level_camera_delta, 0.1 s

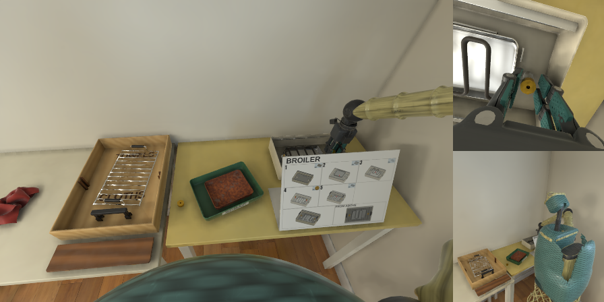R 511 691 646, 0 100 -1, 100 0 1, 33. Base. Head -4 47. Camera 767, 0 73 68, 100 0 0

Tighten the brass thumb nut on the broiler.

R500502499500446500500 B500500500 E500501
